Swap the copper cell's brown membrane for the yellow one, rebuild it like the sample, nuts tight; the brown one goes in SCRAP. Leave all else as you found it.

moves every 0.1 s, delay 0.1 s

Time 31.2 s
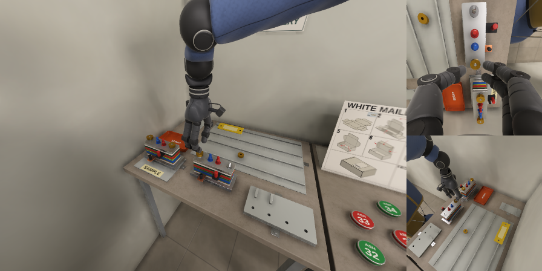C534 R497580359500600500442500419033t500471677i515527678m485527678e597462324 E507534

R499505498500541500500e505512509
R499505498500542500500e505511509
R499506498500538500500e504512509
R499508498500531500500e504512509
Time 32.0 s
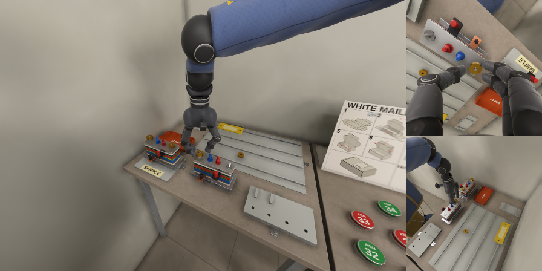C534 R497588359500600500400500493033t500471677i515527678m485527678e599470331 E507534

R499506499
hold
hold
hold
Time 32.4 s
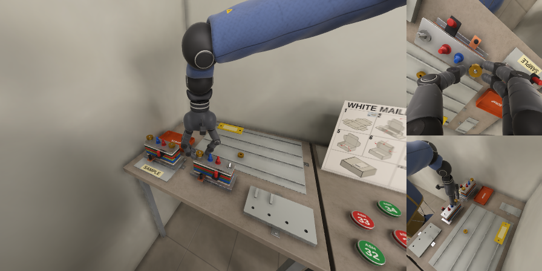C534 R497591359500600500400500493033t500471677i515527678m485527678e599472333 E507534

R500498499t500505500i500495500m500495500
hold
R500499500t500505500i500495500m500495500
Rt500505500i500495500m500495500
Rt500505500i500495500m500499500
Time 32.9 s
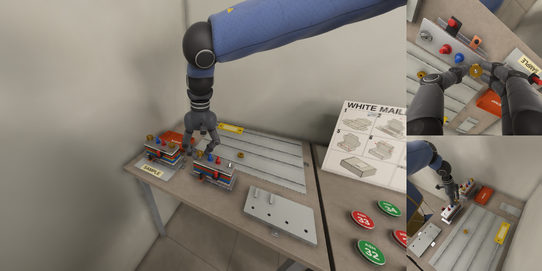C534 R497590359500600500400500493024t500476677i515523678m485524678e599472333 E507534

Rt500505500i500501500
Rt500505498i500496498m500495498
R499499499500498500500t500517493i500486495m500485495
R499499499500487500500t500527487i500476491m500476491
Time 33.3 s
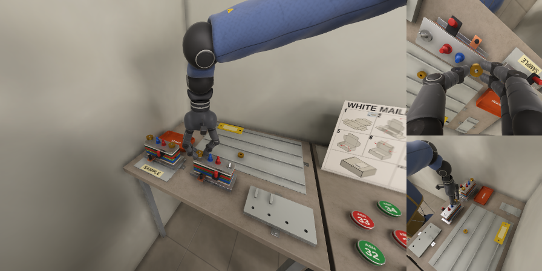C534 R497590359500600500400500493019t500480677i515522678m485522678e600472333 E507534

R499499500500475500500t500530484i500474489m500475489e498495497
R499498500500469500500t500530484i500474489m500476490
R499498500500468499500
R499498500500467499500
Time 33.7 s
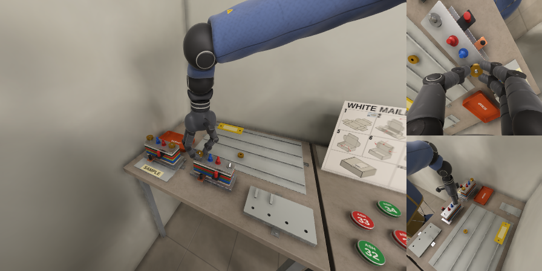C534 R497591359500600500409500459016t500482676i515520678m485520677e599471332 E507534

R498498500500467500500m500476490e496493495
R498498500501467500500
R498498499501468500500
R498498499500468500500
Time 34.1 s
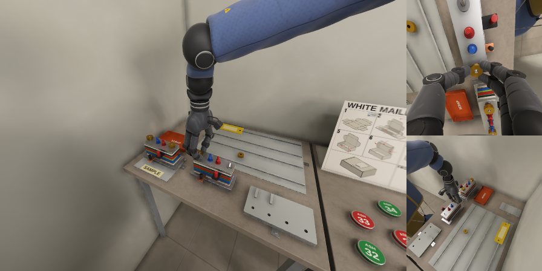C534 R497591360500600500438500422015t500482676i515520677m485519677e597468330 E507534

R498498500500468500500e496493495
R498498499501468499500
R498498499501468499500
R499498499500468500500
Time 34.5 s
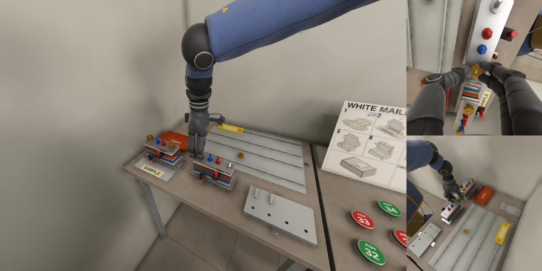C534 R497591360501600500480500402015t500481676i515520677m485519677e595465328 E507534

R499498499500470500500e498494495
R499498499501481500500
hold
hold
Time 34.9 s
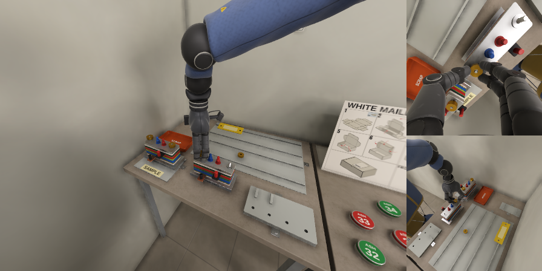C534 R496591360500600500514500401015t500482676i515520677m485519677e594462326 E507534

Rt500523489i500481493m500482493
Rt500508497i500493498m500494498
Rt500499500i500501500m500501500
Rt500498500i500502500m500502500
Rt500497500i500503500m500503500
Rt500497500i500503500m500503500
Ri500503500
Ri500501500
R499499500500503500500
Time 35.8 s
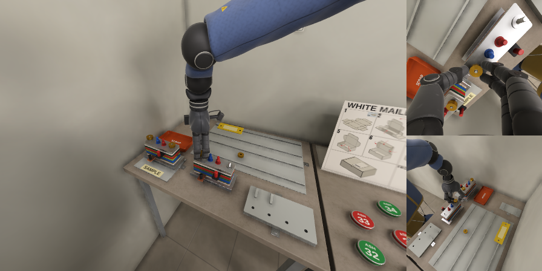C534 R496590360500600500514500401025t500477676i515524678m485524678e594462326 E507534

R501499503500521500500m500501499
R503499505500540500500e507511508
R511499499500549500500e517511504
R520499489500550500500m500496499e526511499
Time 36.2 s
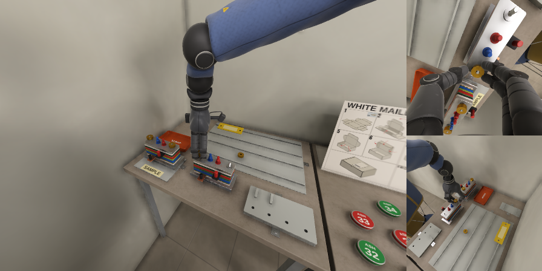C534 R497590361500600500484500401027t500476676i515525678m485528678e595465327 E507534

R511500480500536500500m500493499e518507499
R492500474m500490498e499501502
R479499486500503499500m500491498e484499506
R479499506t500499500m500498500e481501508
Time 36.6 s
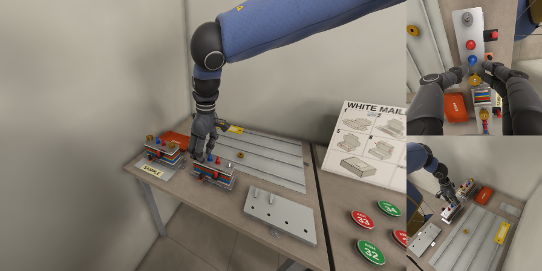C534 R500591354500600500439500421026t500476676i515524678m485525677e600467327 E507534

R477498516t500499500m500501501e481503510
R472499514t500505498e478503511
R483499516t500508498e487503508
R504499523t500510497e504504503
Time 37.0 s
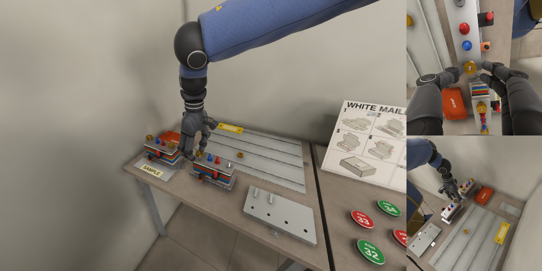C534 R492590358501600500438500422034t500468678i515524678m485524678e591467331 E507534

R519499514t500504499e518504498
R522499495t500499500e523502493
R524499483t500498501e525500490
R524499482i500489498e526500489
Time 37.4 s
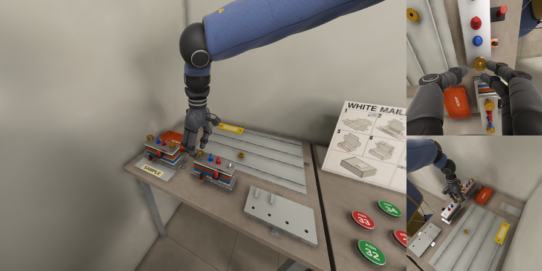C534 R497590363500600500438500421030t500476676i515533680m485524678e596467330 E507534

R511500479i500493498e514499494
R492500475i500498499m500489498e496498500
R479499487i500501500m500491498e484498505
R478499506m500498500e481501509
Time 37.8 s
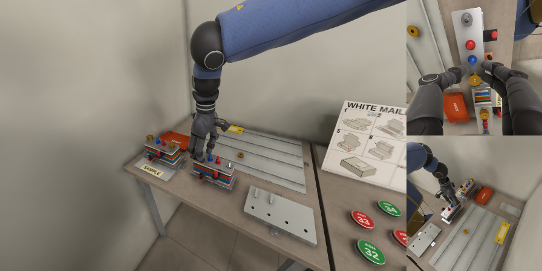C534 R500590354500600500438500421028t500474677i515523677m485526678e600467327 E507534

R478499516m500501500e481502510
R473500514e478503511
R483500516t500508498e487504508
R503498522t500509498e503504503
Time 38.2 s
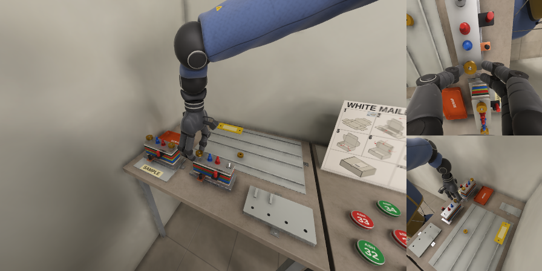C534 R492590358501600500438500421033t500468678i515524678m485524678e591466330 E507534

R519498514t500503499e518503497
R523499495t500499500e524502493
R524500483500500500500e526501491
R524499482i500489498e526500490
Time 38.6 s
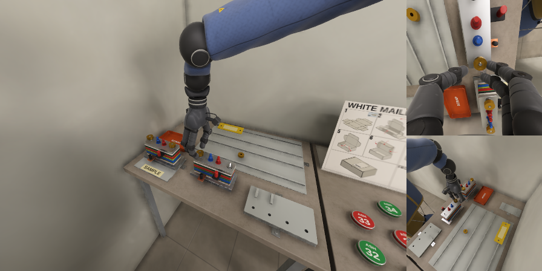C534 R497590363500600500438500421031t500475676i515534680m485525678e596467330 E507534

R511499479e514499493
R492500475i500498499m500489498e496498499
R479499486i500501500e484498505
R478499506m500498500e481500509
